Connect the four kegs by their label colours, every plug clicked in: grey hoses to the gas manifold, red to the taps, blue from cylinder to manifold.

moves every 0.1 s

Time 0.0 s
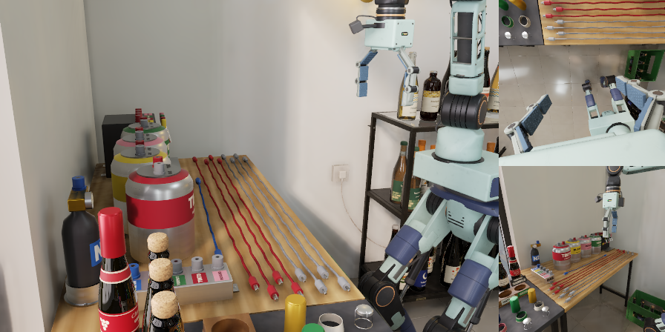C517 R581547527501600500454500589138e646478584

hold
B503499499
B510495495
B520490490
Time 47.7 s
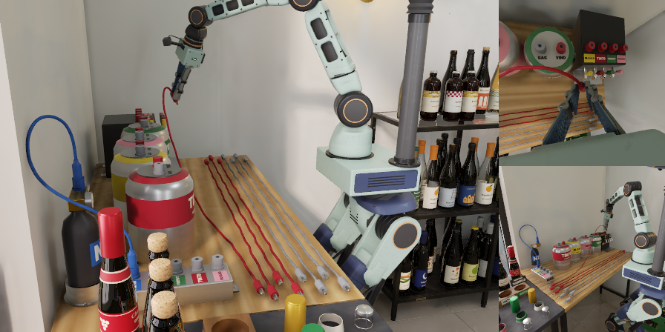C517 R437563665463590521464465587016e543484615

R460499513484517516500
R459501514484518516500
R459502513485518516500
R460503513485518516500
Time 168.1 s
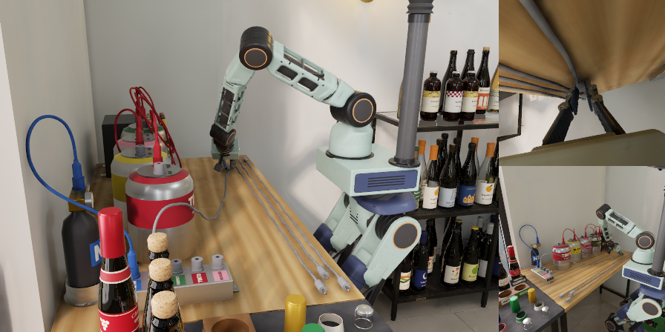C517 R482635686502563578400500503016e507521585

hold
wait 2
R499496499
R499489499
R499477495499501501500
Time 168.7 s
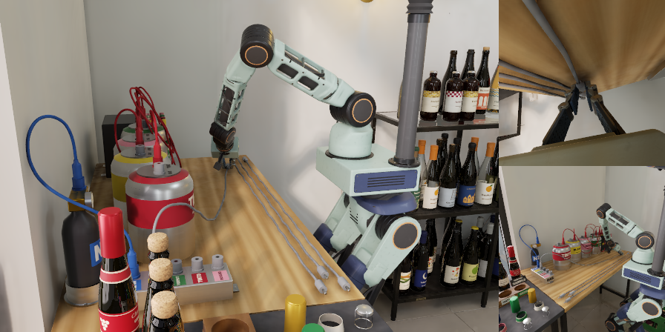C517 R482634685502563577400500502016e508518586

R499469487497502503500
R497465473494504505500
R495465460491507507500
R494466449488509508500
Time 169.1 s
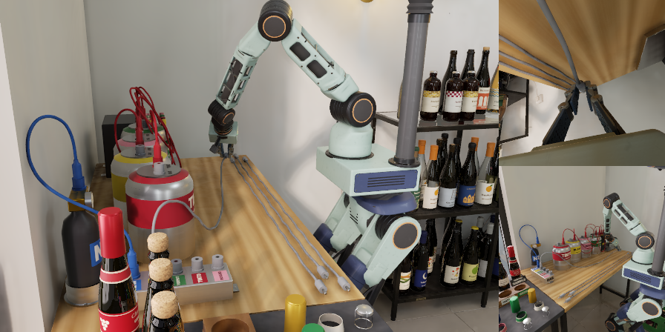C517 R481618674501570571401493509016e522500591

R493467443487510509500
R492467440486510510500
R493468440486510510500
R494469441486510510500
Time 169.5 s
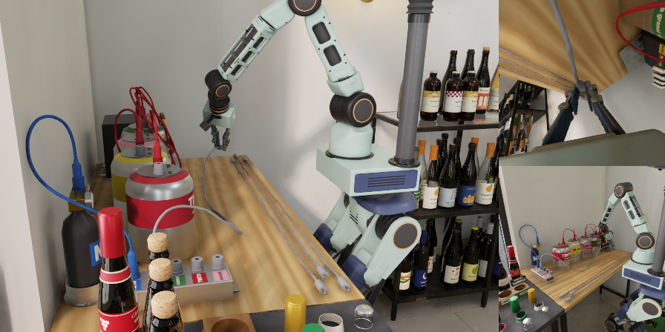C517 R478604649498583556405481525016e542486597

R494470441486510509500
R494469441486511510500
R494469441486511510500
R495469441486510510500
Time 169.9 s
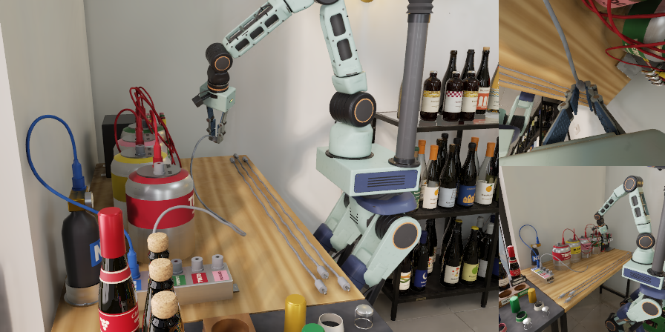C517 R476590623492592539414474544016e556480600

R495469441486510510500
R495470442486510510500
R495470442486510510500
R496471443486510510500
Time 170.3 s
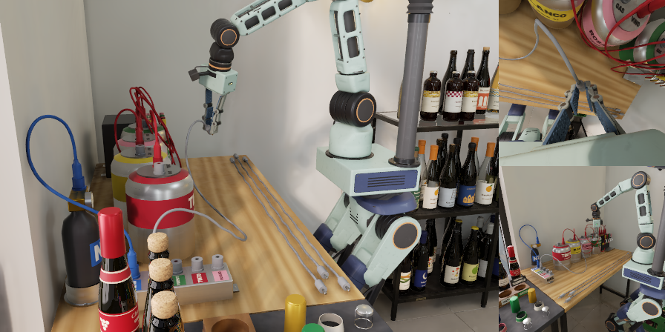C517 R474578601483596524424472559016e565477603

R497472443486509510500
R496471443485509510500
R495473446486510510500
R488478452486510510500
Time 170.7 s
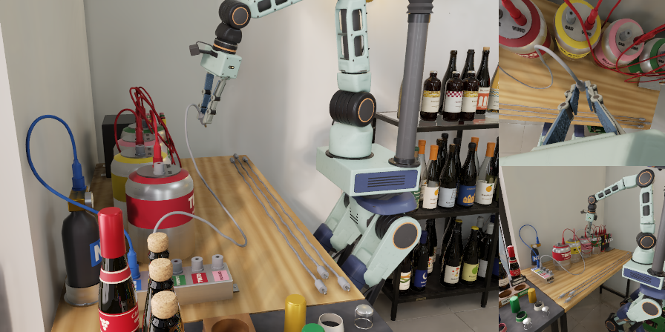C517 R472564573469595505440477577016e571476605

R479484460486509511500
R467492473486509511500
R458498482486510511500
R452503488486510511500
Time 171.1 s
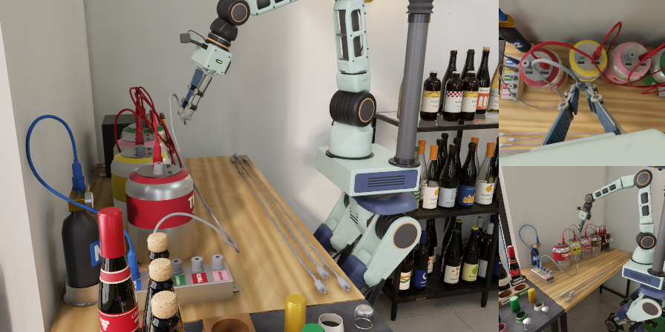C517 R459560559455589492456486589016e568477602

R451505491486509511500
R453506492488508510500
R459508493490507509500
R470510495493505507500
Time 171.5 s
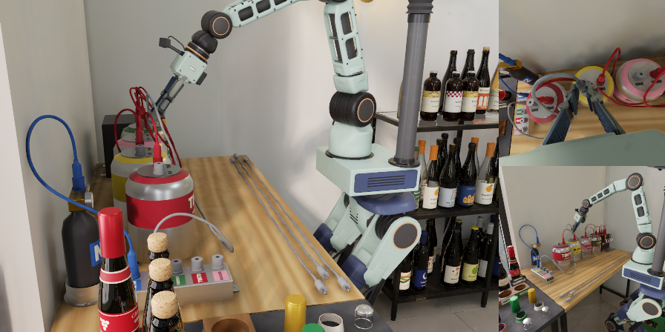C517 R440562554442580483469497595016e558480596

R481510498495503504500
R490508500498502502500
R496506500
R499503500
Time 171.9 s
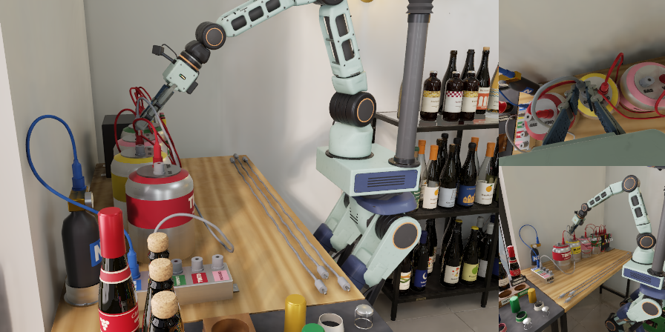C517 R434566554438577482472500596016e555481594

hold
hold
hold
R500506500
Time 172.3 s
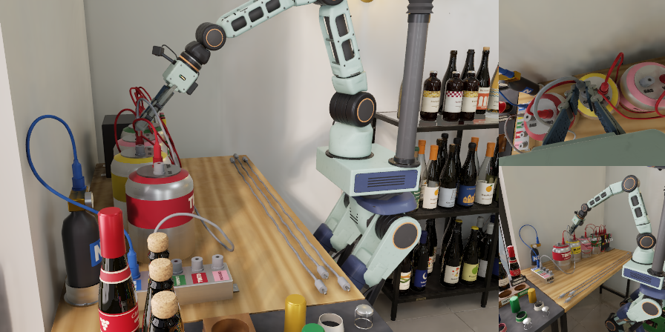C517 R434566554438577482472500596016e554481594

R500511500499500500500
R500515500
R500515501499499499500
R500514501
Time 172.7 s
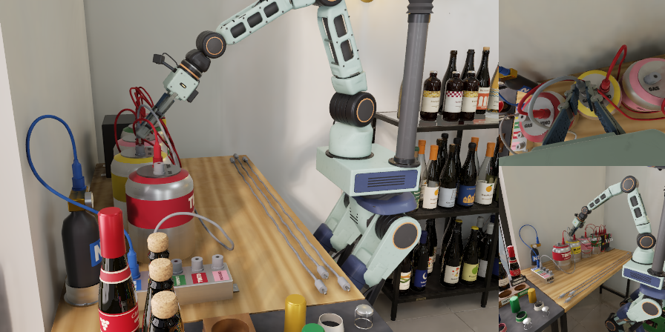C517 R434572554439577481472501596016e552482594

R500512501
R501511500
R501512500
R500512500
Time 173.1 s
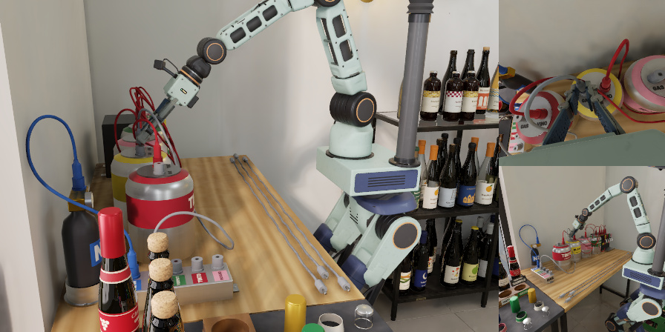C517 R434575554438576480471502596016e551482593

hold
hold
R500504500
R500501500502501498511
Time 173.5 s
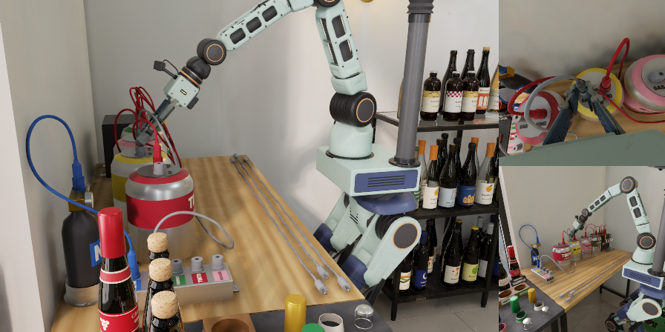C517 R434575554438576480471502596016e551482593

R500500500
hold
R499500501500500500500
R499499500
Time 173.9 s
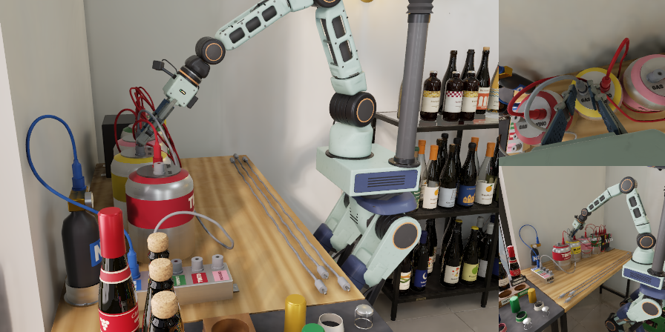C517 R434575554439577482472500596028e551483592

R498491499
R496483499
R496480498
R495481498e504499499
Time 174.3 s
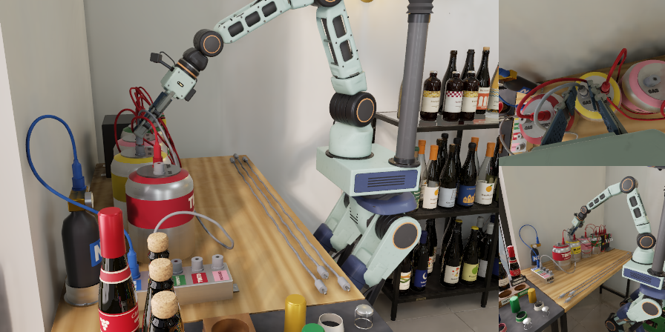C517 R433569553439577482472500596028e552482593

R497488499e503499498
hold
hold
R500500500500500500490
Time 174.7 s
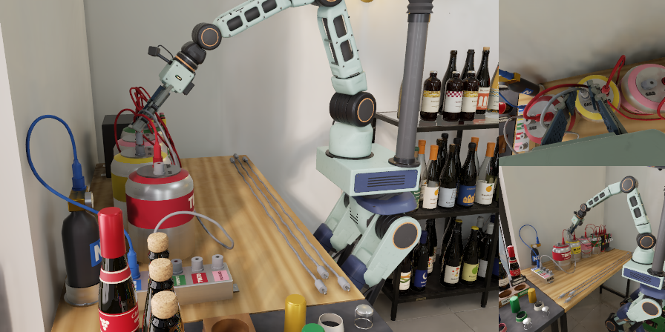C517 R432566553439577482472500596028e553482593

R500500500500500500490
R500500500500500500490
R500500500500500500490
R499500500500500500491
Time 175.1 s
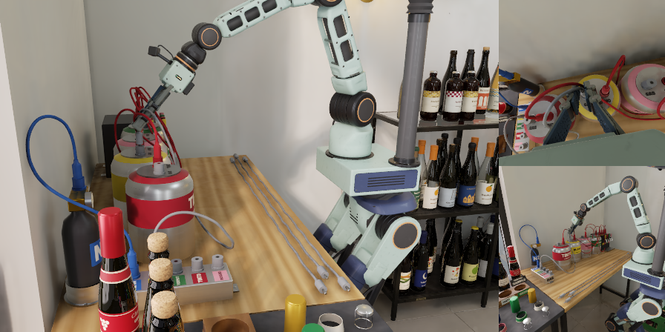C517 R432566553439577482472500596009e553482593

R499500500500500500494
hold
hold
hold
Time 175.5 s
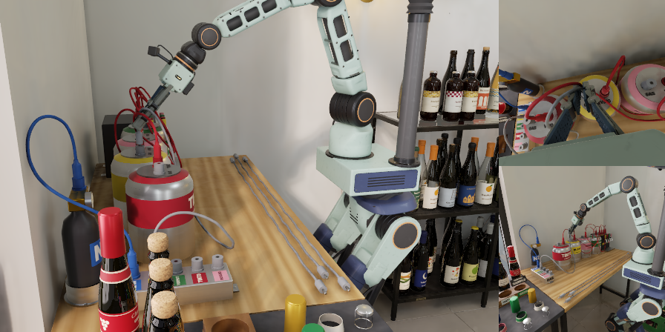C517 R432566553439577482472500596008e552482592

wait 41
R500501500
R501509500500500499500
R501518500500500497500
R501527500501500495500
R502534500502500493500
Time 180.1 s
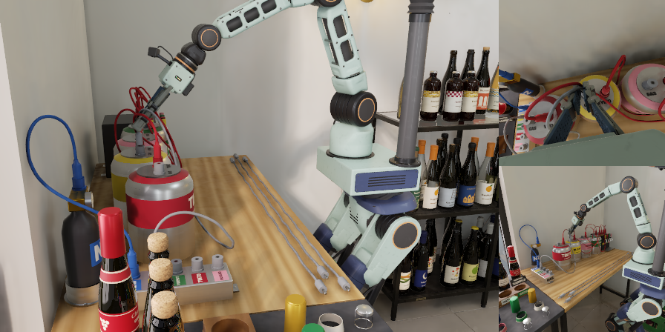C517 R432567553439577481472501596009e551482592

R502532500502500494495
R502527500502500495495
R502527500502500495495
hold
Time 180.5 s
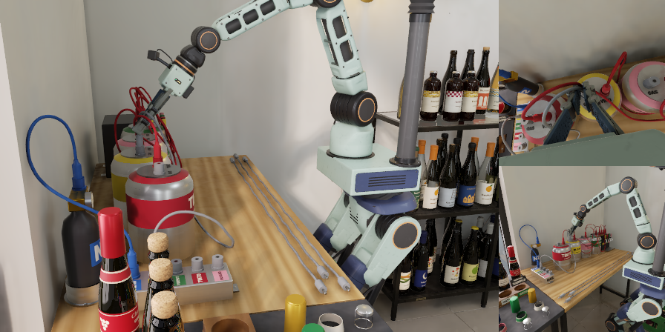C517 R432569553440578482472501596008e550483592

hold
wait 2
R501514500501500498500
R500504500500500501522
R500501500
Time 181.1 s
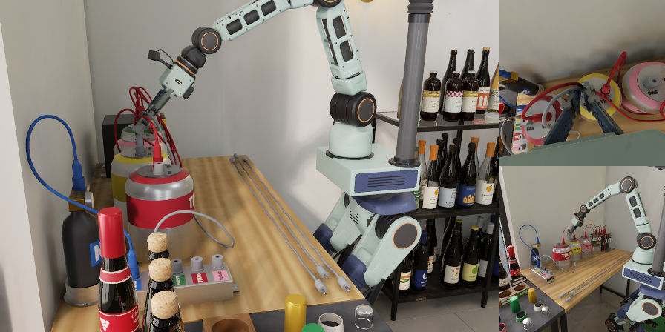C517 R432569553438577482472500596009e552482592

hold
R499500500500500500500
hold
hold
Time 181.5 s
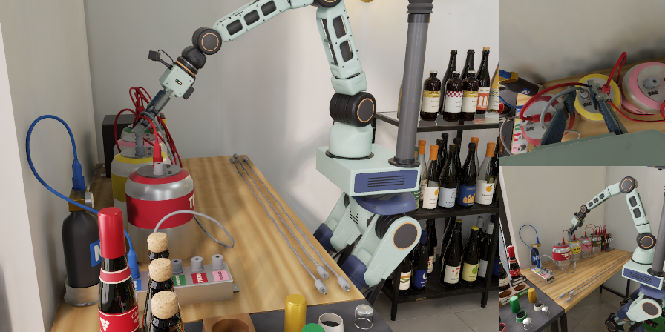C517 R432569553439577482472500596031e552482592

hold
hold
R504498501
R510496503
R519491505499500499500
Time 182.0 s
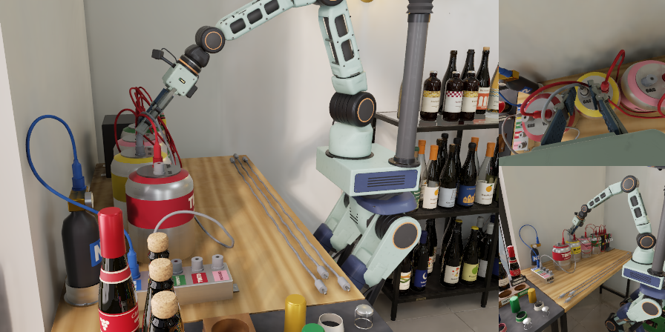C517 R435568554439577482472501596031e554481593

R528488506498501496500
R539490507495503490500
R548494506491506484500
R556498506487509478500
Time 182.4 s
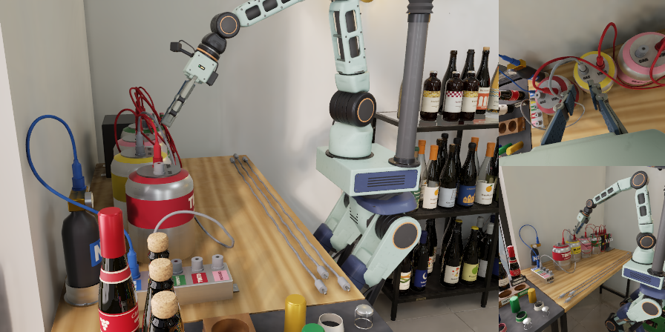C517 R453564557451584477480515597031e564478601

R561501504484511474500
R562506499482512472500
R557511492482512473500
R551519481482513474500
